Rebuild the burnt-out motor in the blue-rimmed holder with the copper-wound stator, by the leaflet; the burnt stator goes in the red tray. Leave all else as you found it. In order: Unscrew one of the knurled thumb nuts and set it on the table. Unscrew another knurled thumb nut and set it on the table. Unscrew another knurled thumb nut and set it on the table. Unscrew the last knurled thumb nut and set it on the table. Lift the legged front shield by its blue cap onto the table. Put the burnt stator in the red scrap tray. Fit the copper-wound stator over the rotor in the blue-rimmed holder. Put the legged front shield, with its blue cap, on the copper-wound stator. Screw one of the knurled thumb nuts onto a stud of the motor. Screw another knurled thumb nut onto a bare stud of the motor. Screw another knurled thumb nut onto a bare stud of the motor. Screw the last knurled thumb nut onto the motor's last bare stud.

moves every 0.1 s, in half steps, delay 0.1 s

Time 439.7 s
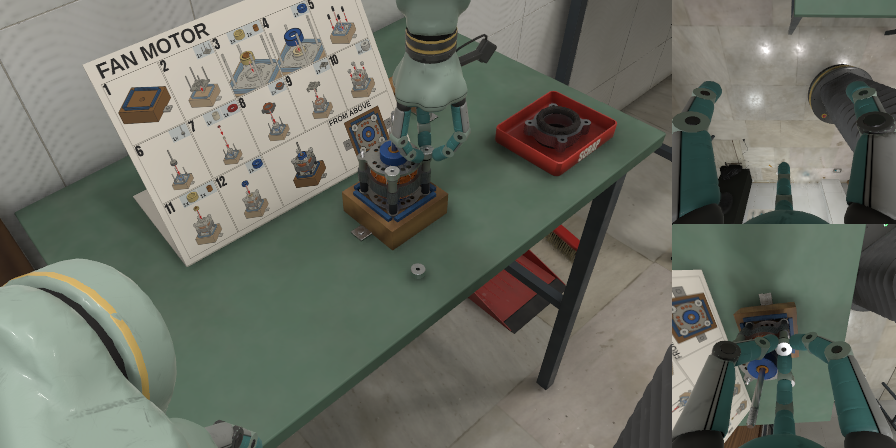C546 R520636419500600500487500401016t500484645i514508646m488508646e588570439 L467610286500600500536500593142t500582647i571459647m429459647e508558228

R503496499500478500500m499500500
R503496499500412500500e494486494
R503498499500370500500
R501496498500350500500i499500500
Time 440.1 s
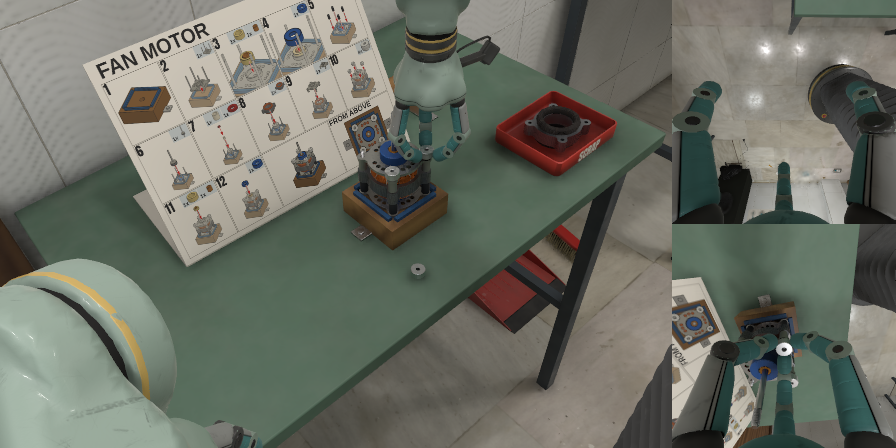C546 R520636419500600500505500400018t500483646i515508646m486509646e588570439 L467610286500600500536500593142t500582647i571459647m429459647e508558228

R501498498500344500500
R503498499500348500500t500502501i500501500m499500500
R503498499502388501500t500503501
R503498499500444500500t500504501
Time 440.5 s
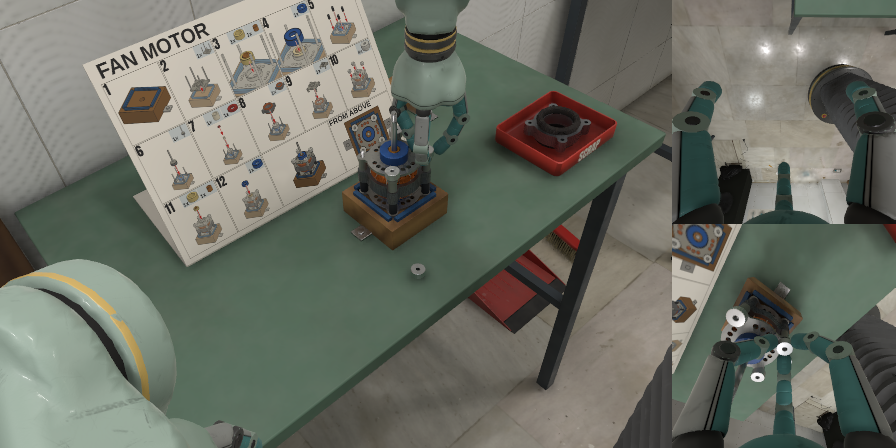C546 R520636419500600500581500442018t500484647i515509646m485508646e588567439 L467610286500600500536500593142t500582647i571459647m429459647e508558228

R504498498500522500500t500501499i497498499m503499499
R504498498499588502500t500504497i493496497m508496497
R504498498499630502500t500503498i495497498m506497498
R503498499500650500500t500504498i494498498m505497498
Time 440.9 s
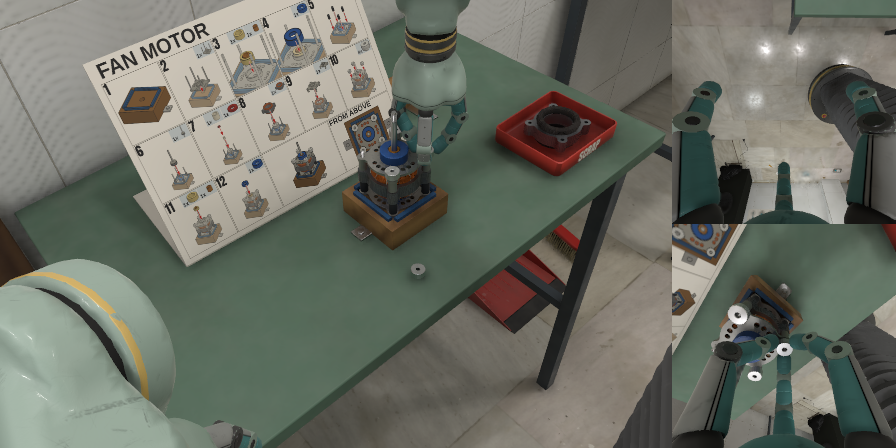C546 R520636419500600500570500428015t500484646i514507646m487508646e588567439 L467610286500600500536500593142t500582647i571459647m429459647e508558228

R503496499498658499500t500505497i493498497m505496497e494510498
R503496499500652500500t500504498i494498498m504497498
R501496498500612500500t500501499i498499499m502499499
R501496498500556500500t500499500i501500500m499501500
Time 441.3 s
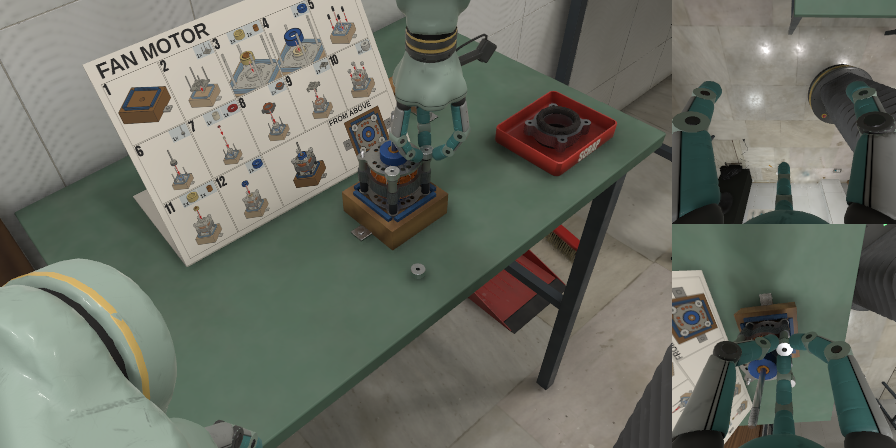C546 R520636419500600500494500400015t500484646i514507646m487508646e588569439 L467610286500600500536500593142t500582647i571459647m429459647e508558228

R501496498500478500500t500499500i501501500
R501498498500412500500t500499500
R501498498500370500500
R503498499500350500500
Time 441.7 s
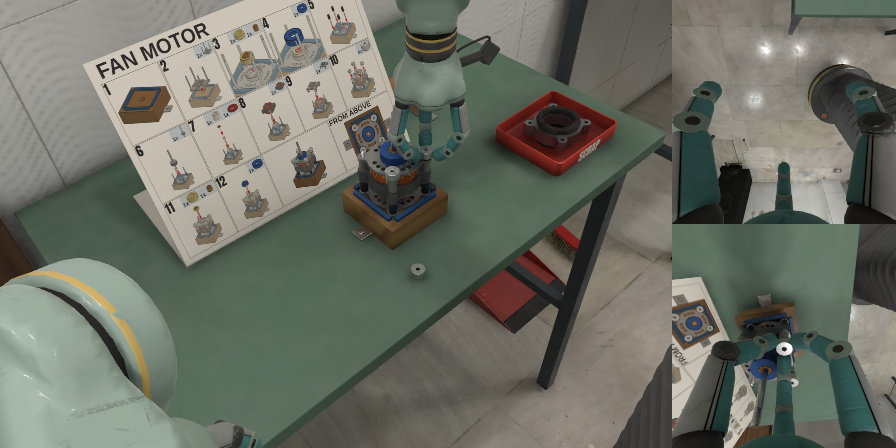C546 R520636419500600500515500401019t500482646i516508646m485509646e588568439 L467610286500600500536500593142t500582647i571459647m429459647e508558228

R503498499502344501500
R503496499502348501500t500503500i500501500m502498500
R503498499500388500500t500504501m503498501
R503498499500444500500t500504500m499501500
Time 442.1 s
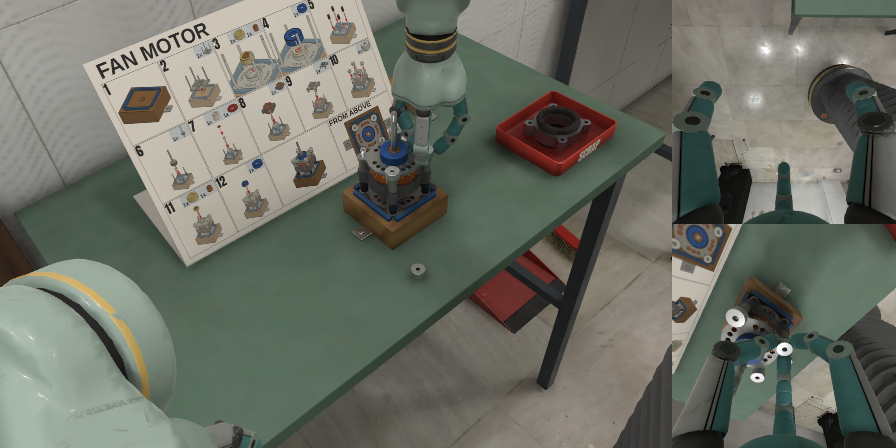C546 R520636419500600500582500442017t500484647i516509646m485507647e588566438 L467610286500600500536500593142t500582647i571459647m429459647e508558228

R503498499500522500500t500501499i499499499m502500499
R503498499500586500500t500503497i494496497m507497496
R504498498500630500500t500503498i495497498m507497497
R503496499500650500500t500504498i495498498
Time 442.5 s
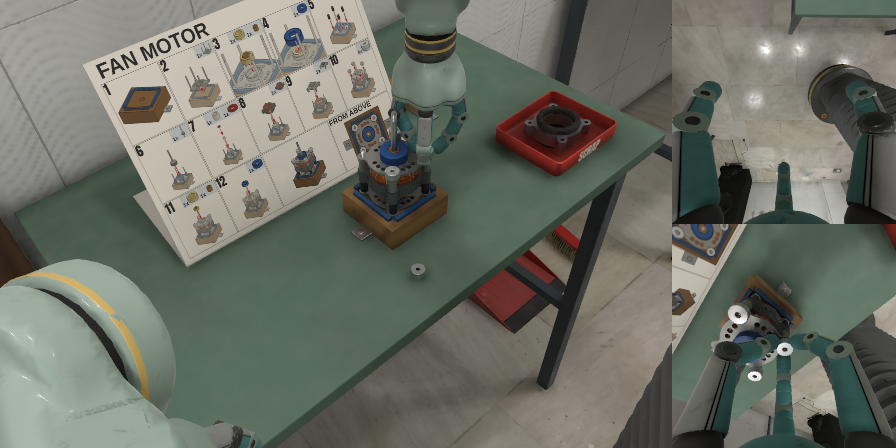C546 R520636419500600500562500422015t500485646i515508646m487508646e588567439 L467610286500600500536500593142t500582647i571459647m429459647e508558228

R503496499500650500500t500505498i493498498m506496497
R503496499499638502500t500506498i492497497m507495497e497508501
R504496498499600502500t500507497i491497496m508494496
R504496498t500508496i490496495m509494495
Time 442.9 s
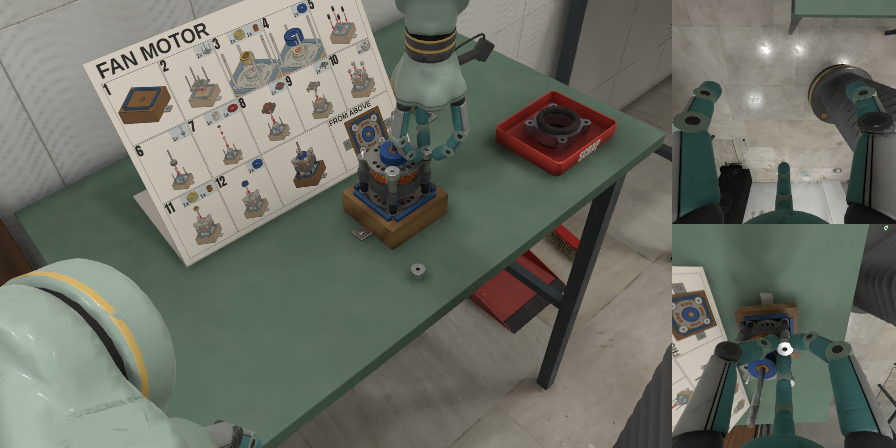C546 R520636419500600500498500400015t500485646i515508646m487507646e588569439 L467610286500600500536500593142t500582647i571459647m429459647e508558228

Rt500507497i491497496m508495496
Rt500506497i492498497m507495496
Rt500507497i491497496m508493495
Rt500508496i489496495m509492494
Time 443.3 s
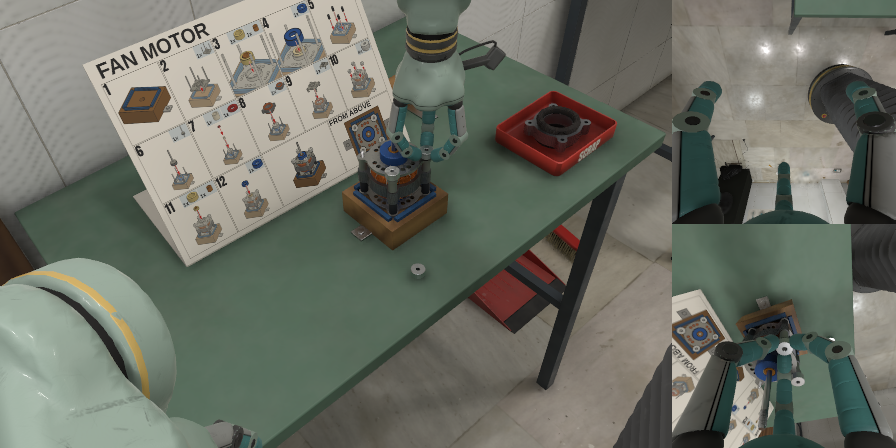C546 R520636419499600500482500402014t500485646i514508646m487508646e588569439 L467610286500600500536500593142t500582647i571459647m429459647e508558228

Rt500507497i491497496m507494496
Rt500502499i497499499m502498499
R503496499501494498500t500499500i501501500m499501500
R503496499501460498500t500498500i502501500m499501500
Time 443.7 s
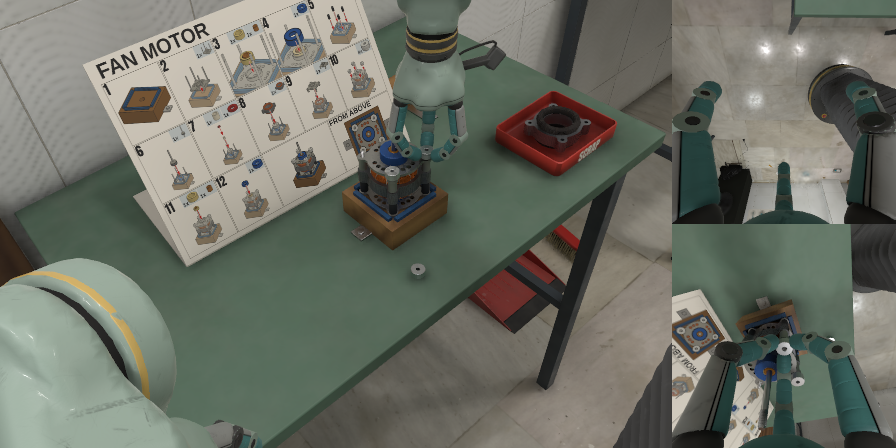C546 R520636419499600500482500402015t500484646i514507646m487508646e588569439 L467610286500600500536500593142t500582647i571459647m429459647e508558228

R501498498500418500500i501501500m499501500
R501498498500380500500
R503498499500358500500
R503496499502346501500
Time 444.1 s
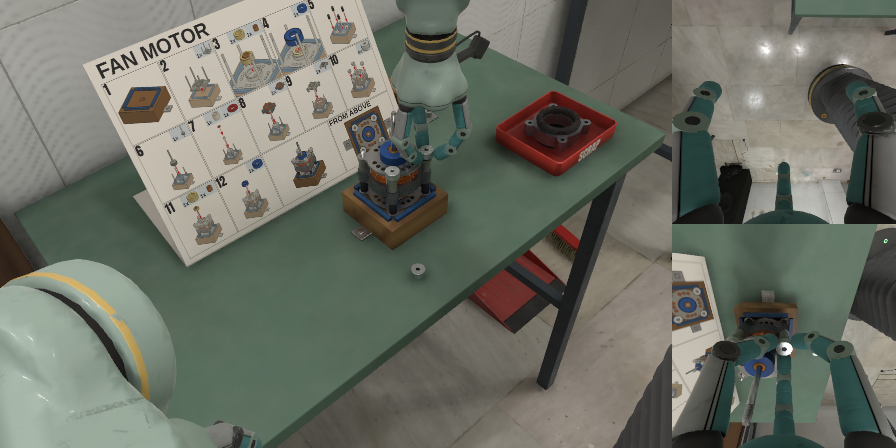C546 R520636419500600500526500403019t500483646i516509646m486509646e588568439 L467610286500600500536500593142t500582647i571459647m429459647e508558228

R503496499502350501500t500504500i498499500m503498500
R503498499502388501500i497499500m499500500
R503498499500444500500t500504500i497499501
R503498499500522500500t500502499i498498499m504498498
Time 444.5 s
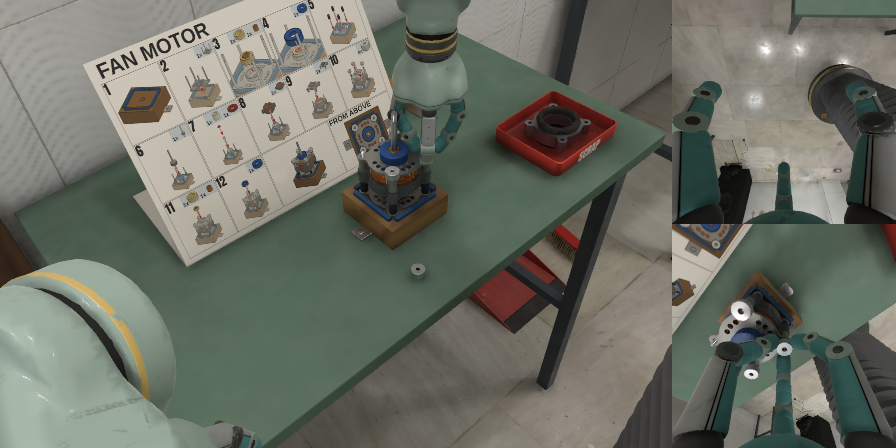C546 R520636419499600500585501448017t500485647i514509647m484508647e588566439 L467610286500600500536500593142t500582647i571459647m429459647e508558228

R502498497500588500500t500505497i494496496m509496496
R502498497500630500500t500506496i493495495m510495495
R501496498500650500500m508494496
R503496499500656500500t500507497i491496496m508493496
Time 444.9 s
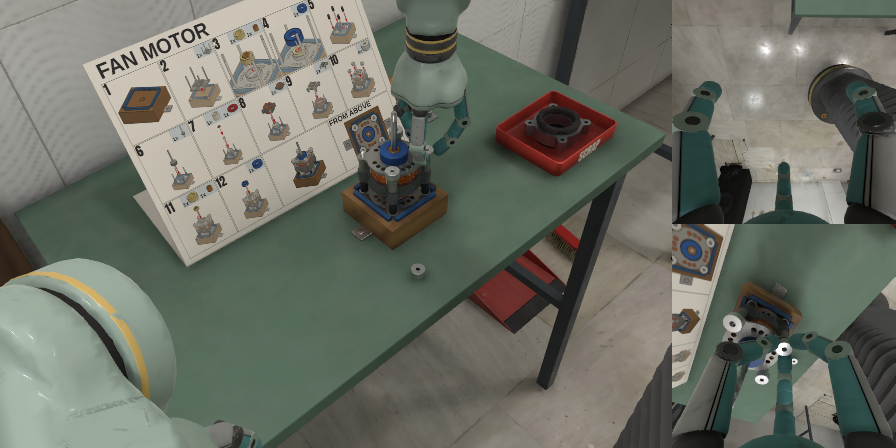C546 R520636419500600500554500416015t500485646i515507646m487509646e588567439 L467610286500600500536500593142t500582647i571459647m429459647e508558228

R503496499499652502500t500506498i493497497m506495497
R503496499499612502500t500502499i498499499m502498499
R503496499499556502500t500499500i501500500m499501500
R501496498500478500500t500499500i501501500e490494494
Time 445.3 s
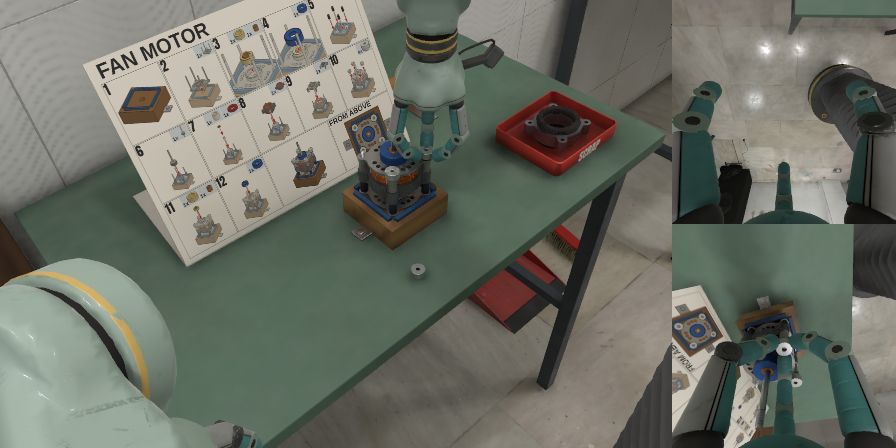C546 R520636419499600500480500402017t500484646i516507646m487509646e588570440 L467610286500600500536500593142t500582647i571459647m429459647e508558228

R501498498500414500500
R501498498500370500500
R503498499500350500500
R503496499502342501500
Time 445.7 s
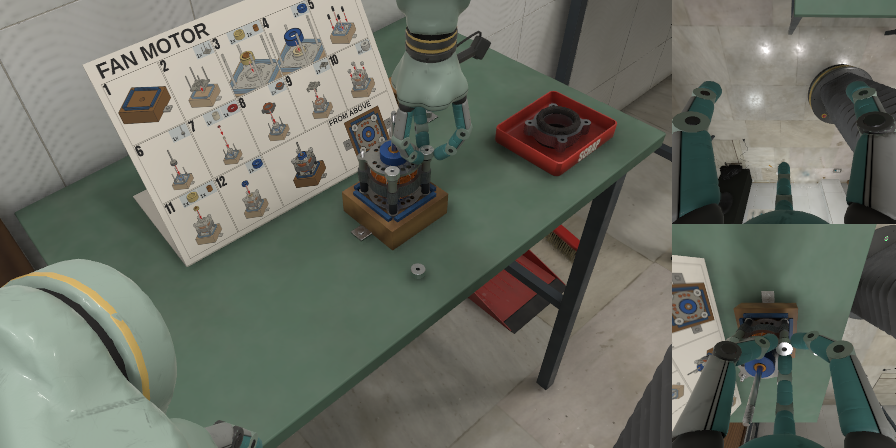C546 R520636419500600500525500403018t500483647i516508646m486510646e588569439 L467610286500600500536500593142t500582647i571459647m429459647e508558228

R503496499502348501500i497499501m499499501
R503496499502388501500
R503498499500444500500i496498500
R501498498500522500500i495497500
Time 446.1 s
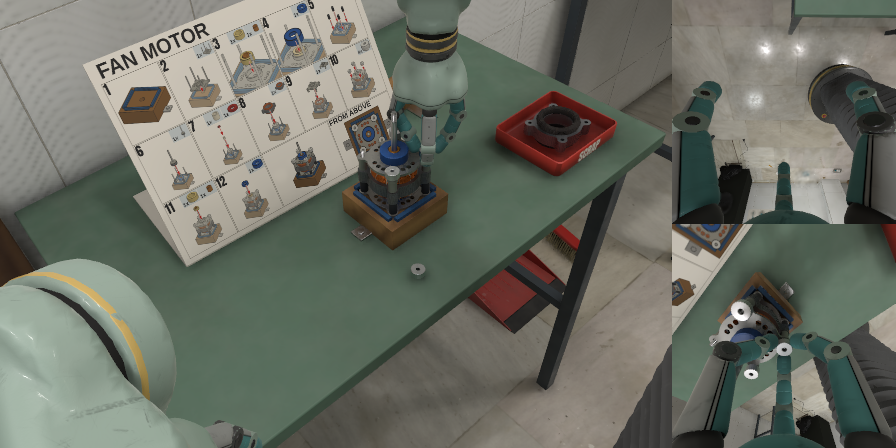C546 R520636419499600500584500446018t500484646i514508647m485509647e588567439 L467610286500600500536500593142t500582647i571459647m429459647e508558228

R501498498500588500500t500502499i496498498m504498498
R502498497500630500500t500506498i493496496m508495496e492506497
R502498497500650500500t500506497i491496494m509495495
R501498498500658500500t500506497i489496494m509494495
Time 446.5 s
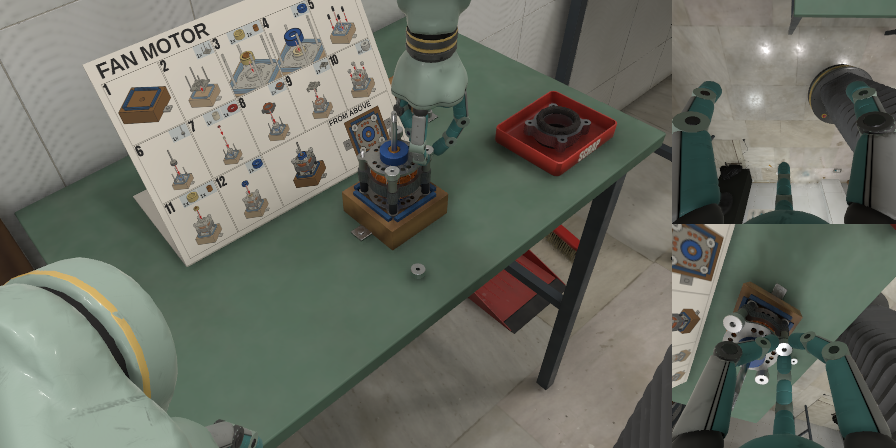C546 R520636419500600500554500416015t500485646i514506647m486508646e588567439 L467610286500600500536500593142t500582647i571459647m429459647e508558228

R501496498500652500500t500505498i491497496m507496497
R501496498500612500500t500501499i497499499m502499499
R501496498500556500500t500499500i501501500m499500500
R501496498500478500500t500498500i502502500m497501500
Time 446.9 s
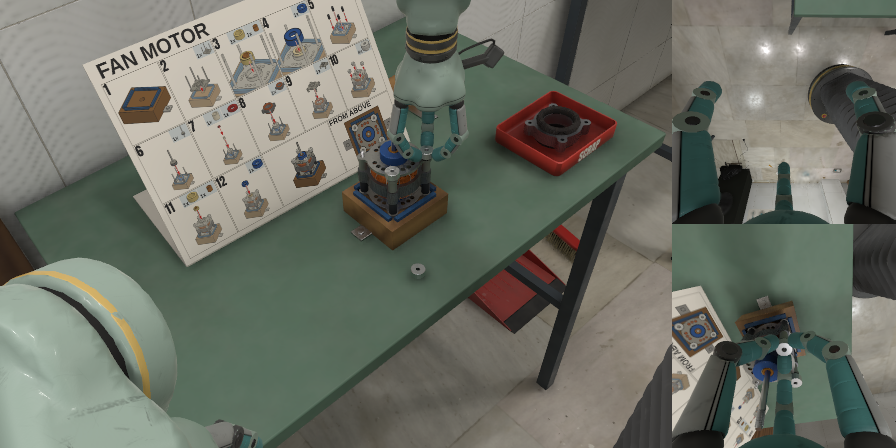C546 R520636419500600500482500402016t500485646i515505647m486509646e588569439 L467610286500600500536500593142t500582647i571459647m429459647e508558228

R501498498500414500500
R501498498500370500500t500499500
R503498499500350500500m500500501
R503496499500342500500m501500500
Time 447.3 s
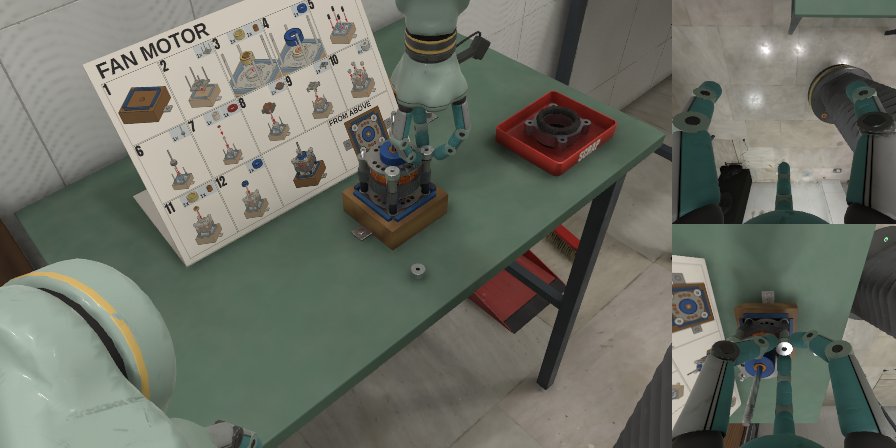C546 R520636419500600500535500406020t500483646i516507647m484510646e588568439 L467610286500600500536500593142t500582647i571459647m429459647e508558228

R503496499500348500500t500503501i495499500m503498500
R503498499500388500500t500504501i494499500m504497500
R503498499500444500500t500504500i494498500m504497500
R503498499499522502500t500502499i497498498m503499499
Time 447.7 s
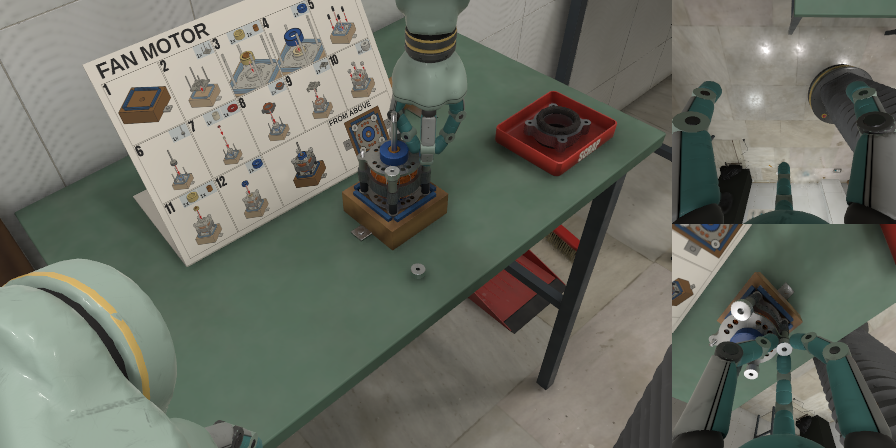C546 R520636419500600500584500446016t500484647i514508648m485508647e588566438 L467610286500600500536500593142t500582647i571459647m429459647e508558228

R503498499500588500500t500506497i493494495m508497496
R503498499500632500500t500509495i489492492m512495493
R501498498500650500500i489494494m510494494
R503498499500656500500t500509495i487495493m510493493e493514500
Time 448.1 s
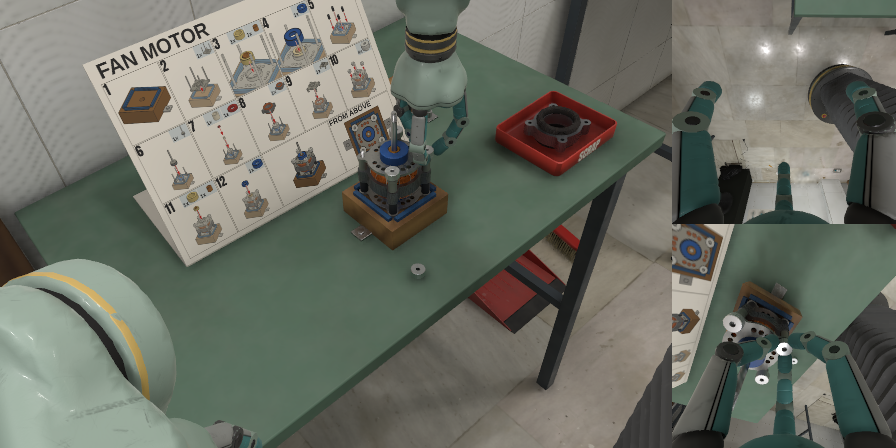C546 R520637419500600500544500410014t500485646i514505646m488509646e588568439 L467610286500600500536500593142t500582647i571459647m429459647e508558228

R501496498500650500500t500507497i489496495m508494495
R501496498500612500500t500502499i496499499m503498499
R501496498500556500500t500499500i501500500m499500500
R501496498500478500500t500498500i502501500m498501500
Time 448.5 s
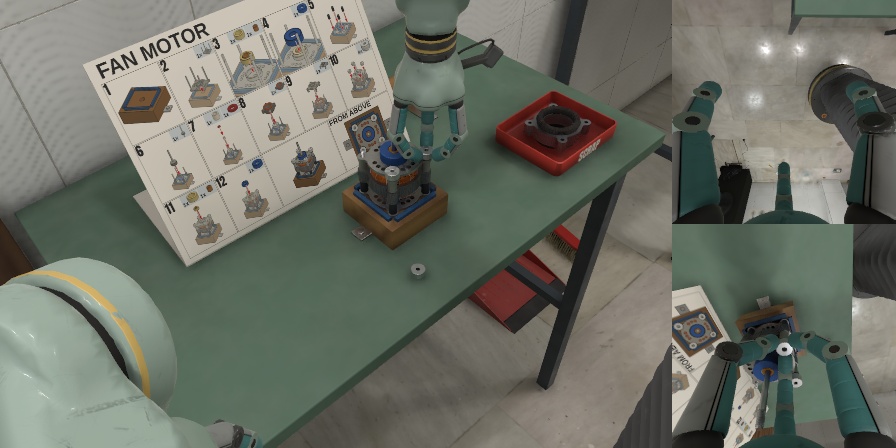C546 R520636419500600500480500402016t500484647i515505647m487510646e588570439 L467610286500600500536500593142t500582647i571459647m429459647e508558228

R503498499500414500500t500498500m498501500
R503498499500370500500
R503498499500350500500
R504496498502342501500
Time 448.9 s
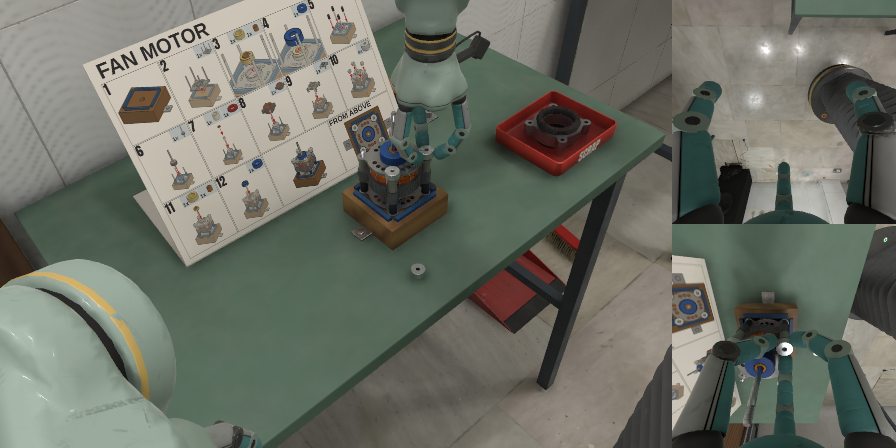C546 R520636419500600500525500403020t500482647i517507647m486510646e588569439 L467610286500600500536500593142t500582647i571459647m429459647e508558228

R503496499501348503500t500504500i494500500m502497500
R501496498500390500500t500505500m503496500
R503498499500444500500t500503500i494499500
R501498498500522500500t500502498i496497497m504498498
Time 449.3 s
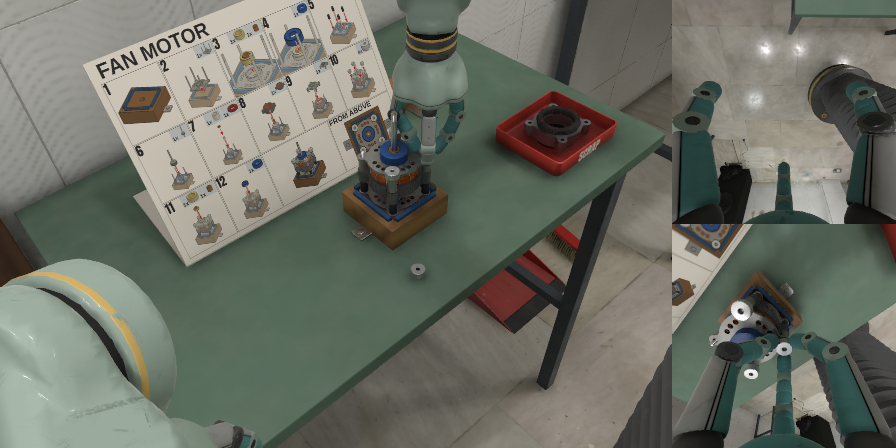C546 R520636419500600500585500448016t500484647i514508648m485508647e588566439 L467610286500600500536500593142t500582647i571459647m429459647e508558228

R503498499500586500500t500506496i492493494m509497495e494508498
R503500499500630500500t500510495i488491492m513495493
R503498499500650500500i487493492m512494493
R503498499500658500500i486494493m510493494
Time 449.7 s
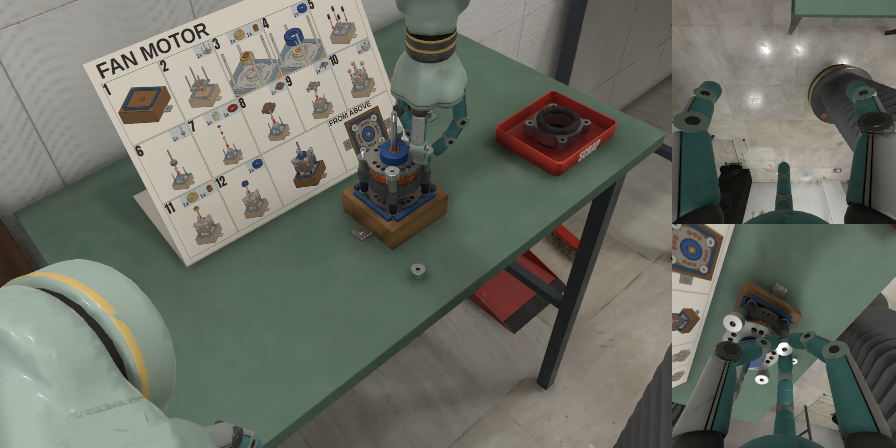C546 R520636419500600500554500416014t500485646i514505647m488510646e588567439 L467610286500600500536500593142t500582647i571459647m429459647e508558228

R503496499499652502500t500506497i489497495m507493496
R501496498499612502500t500502499i496499499m502498499e494508498
R501496498500556500500t500499500i501501500m499500500
R501496498500478500500t500498500i502502500m498501500
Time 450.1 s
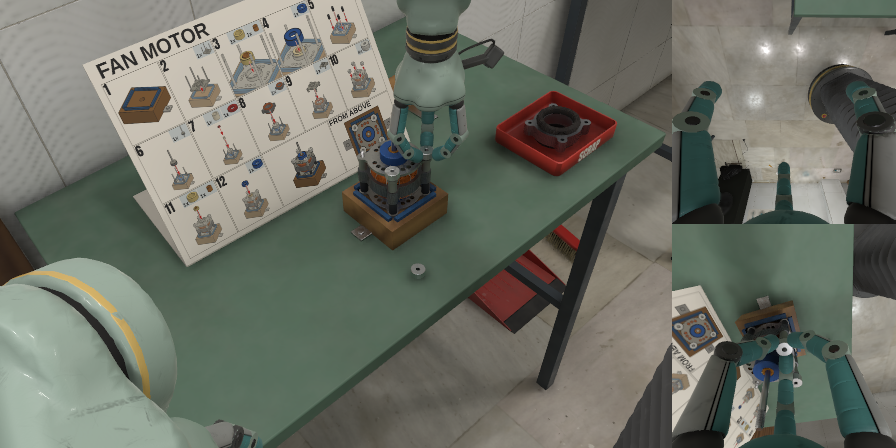C546 R520636419499600500482500402015t500485646i515504647m488510646e588570439 L467610286500600500536500593142t500582647i571459647m429459647e508558228

R501498498500414500500
R503498499500370500500
R503498499500350500500
R503496499502342501500
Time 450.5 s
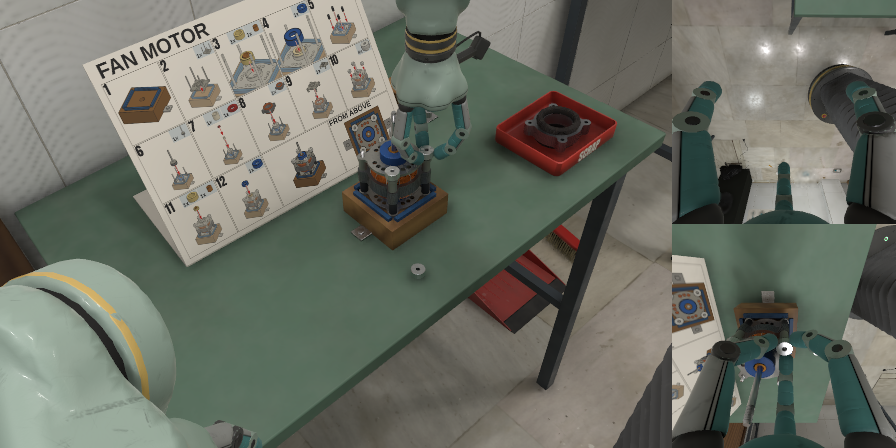C546 R520637419500600500535500406019t500483646i517507647m486511646e588568439 L467610286500600500536500593142t500582647i571459647m429459647e508558228

R503496499502348501500t500503501i495500500m501496501
R504498498502388501500t500504501i494500500m502496501
R502498497500444500500t500505500i494499500m499499500
R501498498500522500500t500503498i496498498m504498498
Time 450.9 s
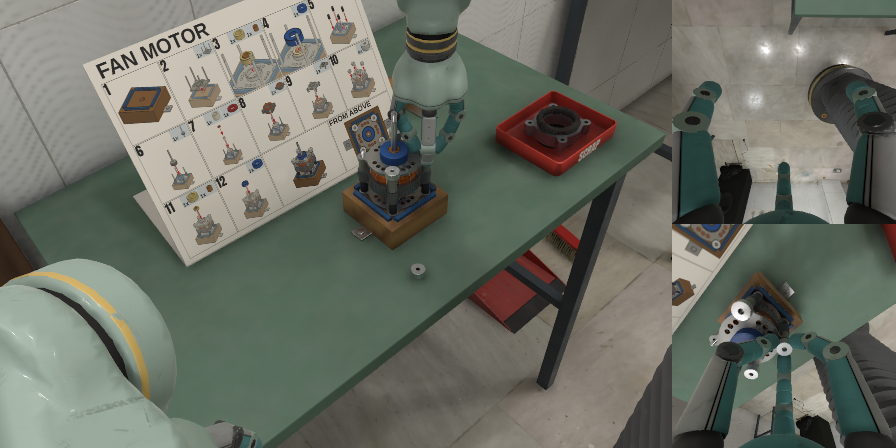C546 R520636419499600500584501446016t500484648i514508647m485508647e588566439 L467610286500600500536500593142t500582647i571459647m429459647e508558228

R503498499498588499500t500506496i492495495m509496495
R503498499500632500500t500509495i488492492m514494493
R503498499500650500500t500507497i491495495m509496496
R504496498500650500500t500508496i490495494m509495495e496508500
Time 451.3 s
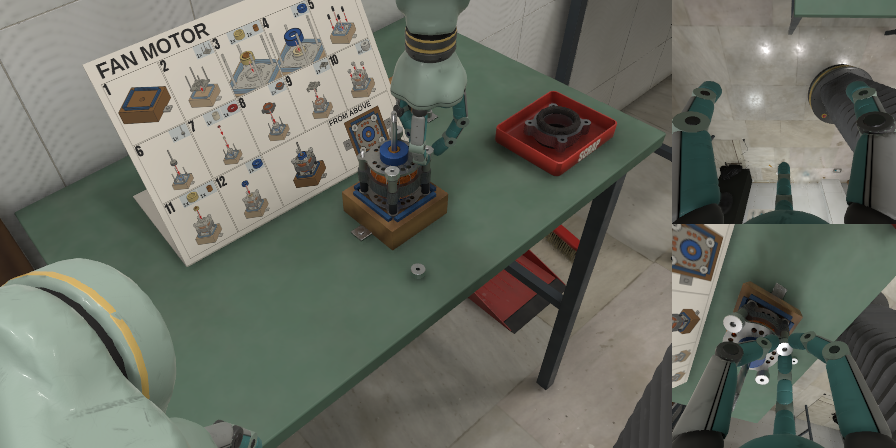C546 R520637419500600500544500410014t500485646i514505647m488509646e588568439 L467610286500600500536500593142t500582647i571459647m429459647e508558228

R504496498500638500500i488496494m509493495
R501496498500598500500t500510495i486495493m510492494
R501496498500556500500
Rt500508496i488497494m508493495
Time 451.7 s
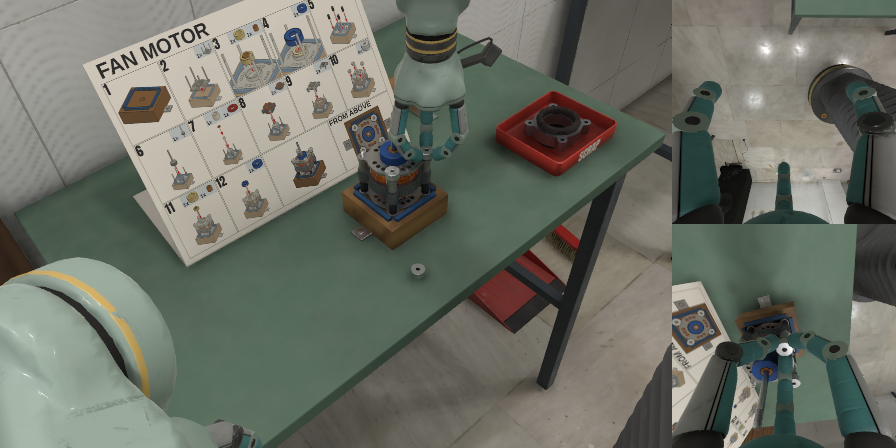C546 R520637419500600500485500401014t500485646i514505646m488509646e588569439 L467610286500600500536500593142t500582647i571459647m429459647e508558228

Rt500506497i490498495m506494496
Ri490498496
hold
Rt500505498i492498497m505496498
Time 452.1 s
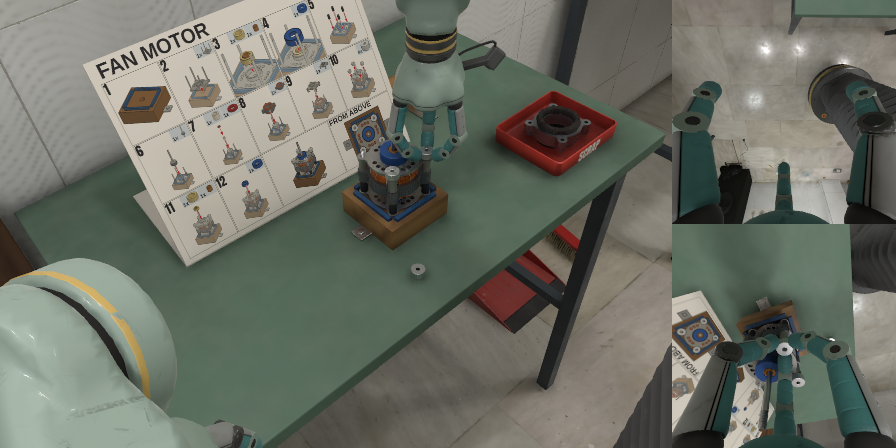C546 R520637419500600500482500402014t500485646i515506646m488509646e588569439 L467610286500600500536500593142t500582647i571459647m429459647e508558228

Rt500502499i497499499m502499499
R502496497500494500500t500499500i501500500m499500500
R502498497500462500500t500498500i502501500m498501500
R503498499500428500500
R503500499500398500500
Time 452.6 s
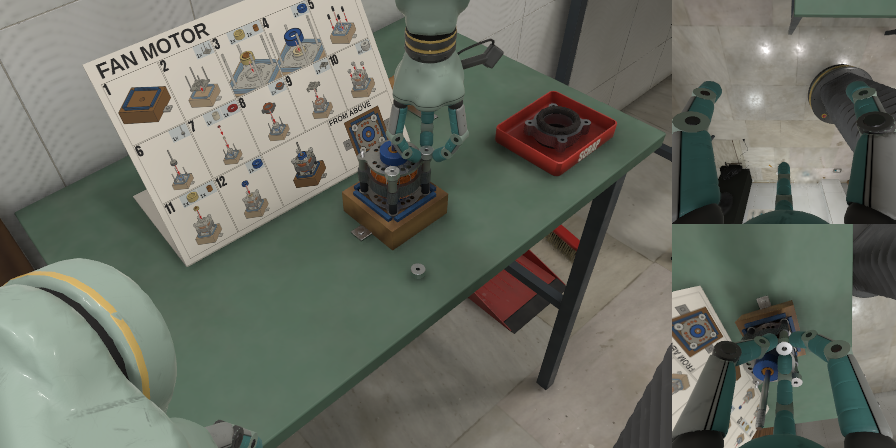C546 R520636419500600500498500400019t500483647i517507647m486510646e588569439 L467610286500600500536500593142t500582647i571459647m429459647e508558228

R503500499500384500500
R503500499500380500500
R503498499500384500500t500504500i495500500m502497500
R503498499500416500500t500505500i494499500m503497500
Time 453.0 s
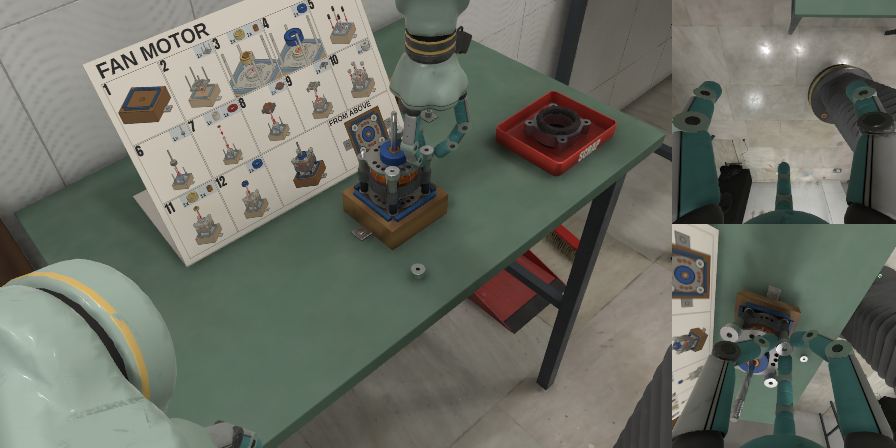C546 R520637419500600500557500418018t500483647i516507647m486509646e588567439 L467610286500600500536500593142t500582647i571459647m429459647e508558228

R503498499500460500500t500501500i494499500m503497500
R502498497499526502500t500503498i496498497m504498498
R501498498499584502500t500509495i490493493m511495494
R501498498500624500500t500514493i484490489m517492490
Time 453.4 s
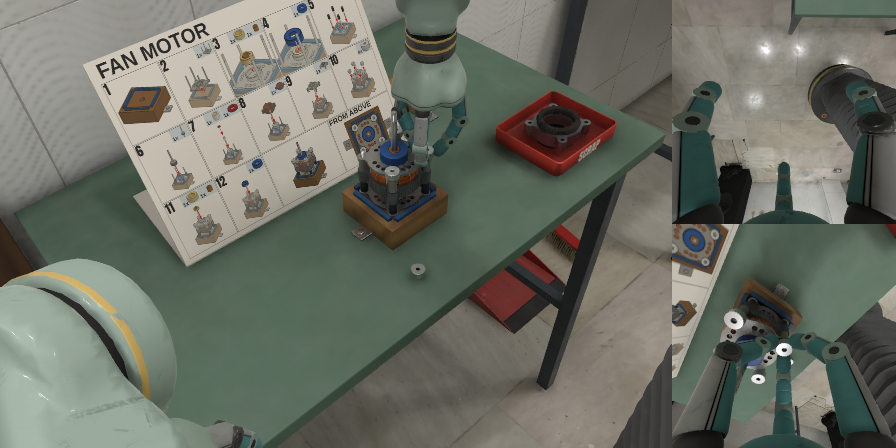C546 R520637419500600500564500424015t500484647i514507647m486508647e588567439 L467610286500600500536500593142t500582647i571459647m429459647e508558228

R503498499500634500500t500509496i488494494m511494494
R503496499500602500500t500502499i496499499m502497499
R504496498500552500500t500498501i500503501m497499501
R504496498500478500500t500497500i501503500m496500500
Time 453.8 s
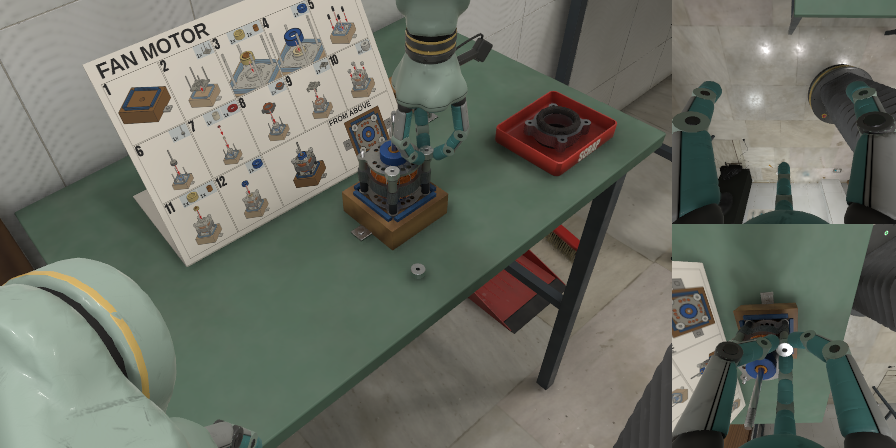C546 R520637419500600500504500400016t500484647i515505647m487509646e588569439 L467610286500600500536500593142t500582647i571459647m429459647e508558228

R503498499500418500500t500497500i501503500m496500500
R501498498500376500500m498500500
R500498500502366501500t500505500i495499500m503498500
R501496498502398501500t500505500e493486493
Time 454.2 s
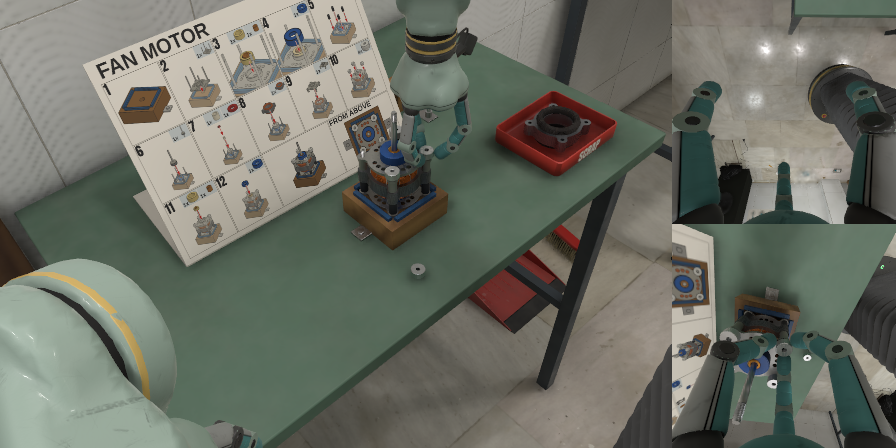C546 R520637419500600500545500411020t500482647i516508647m484509646e588569439 L467610286500600500536500593142t500582647i571459647m429459647e508558228

R503496499502448501500t500505500i499500500m504498500
R503496499500522500500t500503498i495496497m503498498
R501498498500582500500t500508495i488492493m510495494
R501498498500624500500t500510494i486490491m513493492
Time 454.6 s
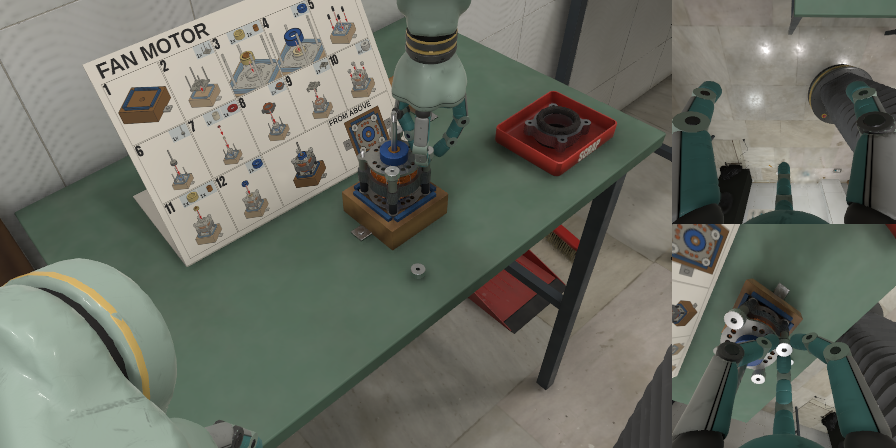C546 R520637419500600500559500419015t500485647i514508647m487508646e588567439 L467610286500600500536500593142t500582647i571459647m429459647e508558228

R503496499500634500500t500508496i490494494m509495495
R503496499499602502500t500502500i497498499m502498500
R503496499499552502500t500499501i501501501m498500501
R503496499500480500500t500497500i502502500m496500500
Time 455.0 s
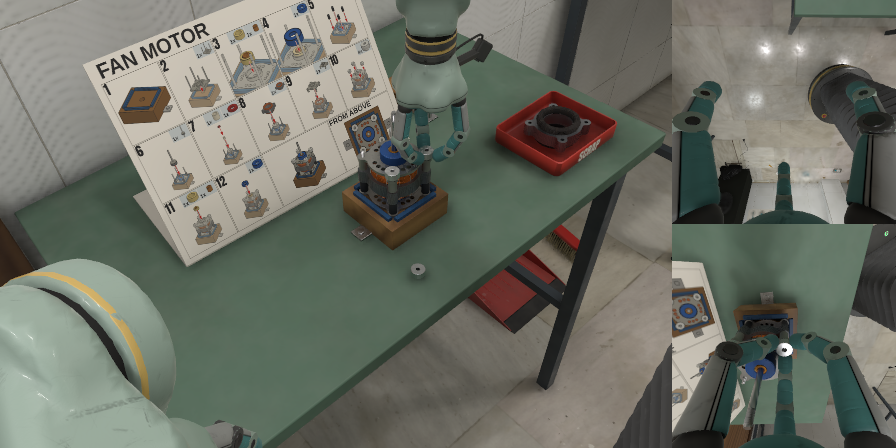C546 R520637419500600500506500400016t500485647i515507647m487509646e588569439 L467610286500600500536500593142t500582647i571459647m429459647e508558228

R503498499500418500500t500497500i502502500m496500500
R501498498500376500500
R501498498500366500500t500505500i495497499m503498500
R503496499500398500500
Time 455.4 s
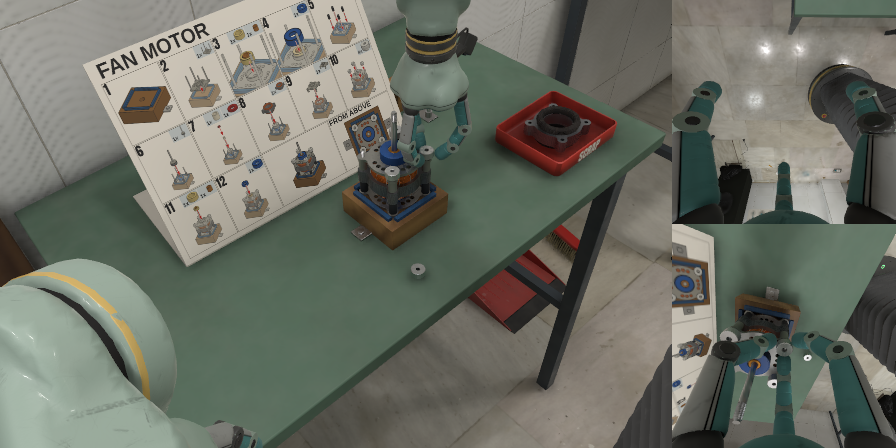C546 R520637419500600500554500416020t500483647i516509647m484509647e588568439 L467610286500600500536500593142t500582647i571459647m429459647e508558228

R503496499500448500500t500506500i494497500m504498500
R503498499500520500500t500502499i498498499m502499499e493496496
R501498498500582500500t500507496i492494495m509496496
R502498497500624500500t500512493i485490490m515492491
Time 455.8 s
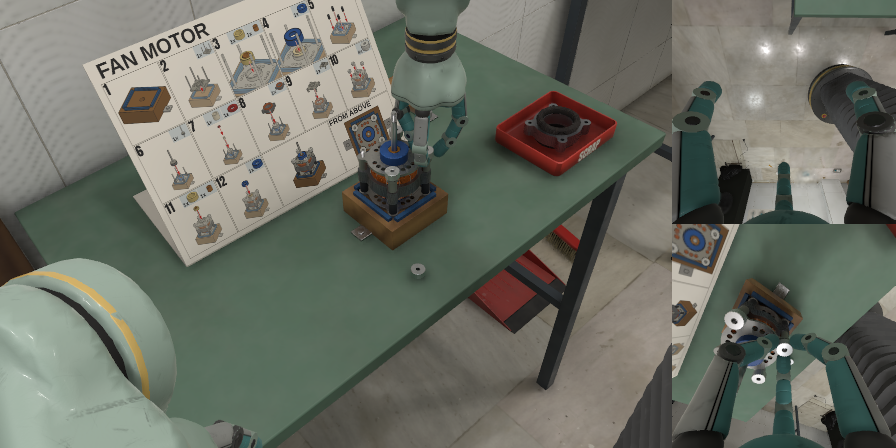C546 R520637419500600500559500419015t500485647i514508647m486508647e588567439 L467610286500600500536500593142t500582647i571459647m429459647e508558228

R502498497500634500500t500516492i481489488m518490489
R504496498500602500500t500515492m516490490
R504496498500560500500
Ri480492489m514489491
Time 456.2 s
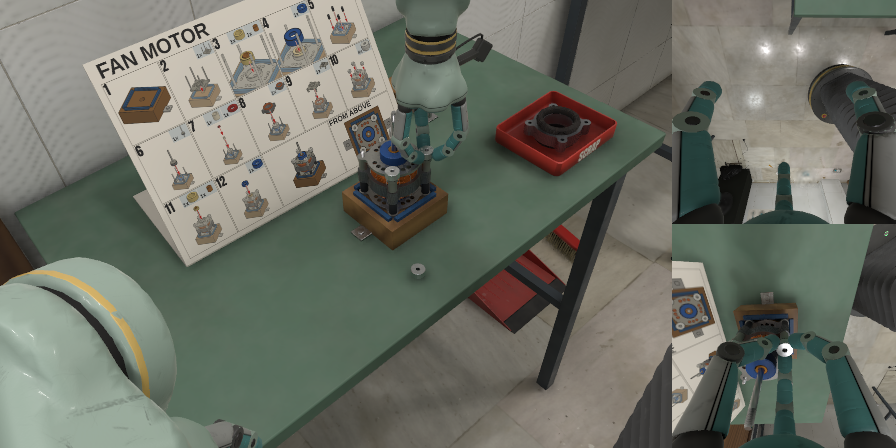C546 R520637419500600500503500400013t500486647i514506647m488509646e588569439 L467610286500600500536500593142t500582647i571459647m429459647e508558228

hold
hold
hold
R501496498t500511495i485495492m511491493
R501496498500492500500t500504498i495498498m504497498
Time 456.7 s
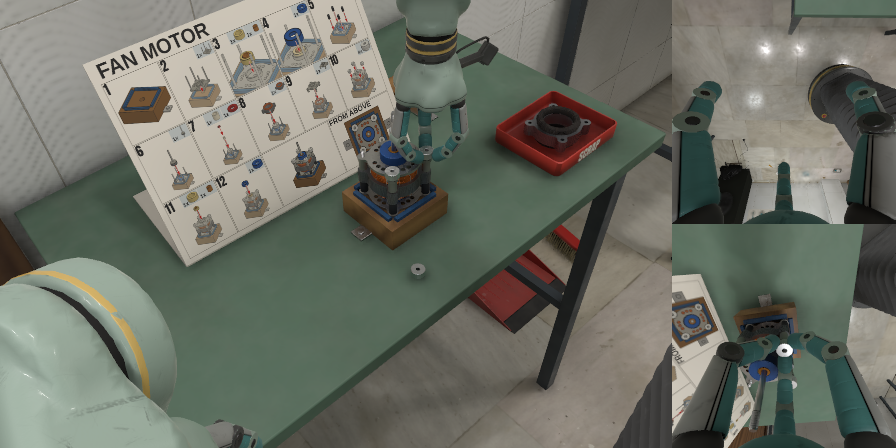C546 R520637419500600500500500400013t500486647i514505647m488509646e588569439 L467610286500600500536500593142t500582647i571459647m429459647e508558228

R501496498500454500500t500499500i501500500m499500500
R501496498500410500500t500498500i502501500m498501500
R503496499502374501500t500498500m498501500
R503496499502366501500t500504499i495499498m502498499
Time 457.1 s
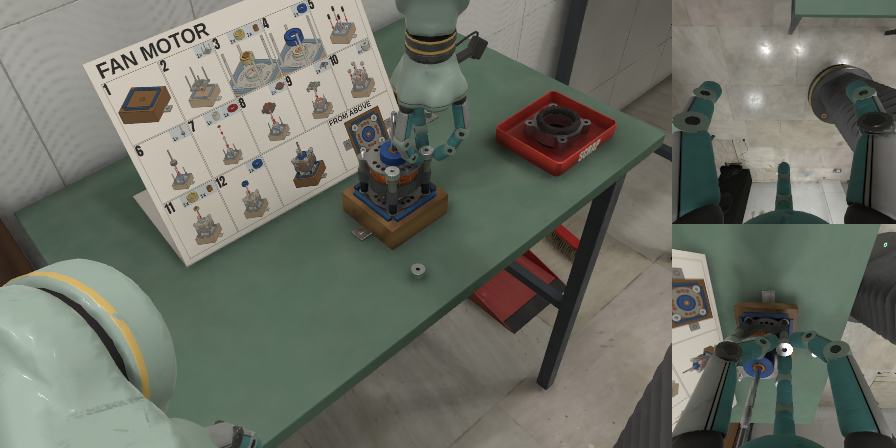C546 R520637419500600500536500407019t500483647i516507647m485509646e588568439 L467610286500600500536500593142t500582647i571459647m429459647e508558228

R503496499502398501500t500509496i487495494m509494495
R503498499500448500500t500514493i481491490m516490491
R501498498500520500500t500512494i484490491m515492492
R501496498500582500500t500509496i488492494m513494494
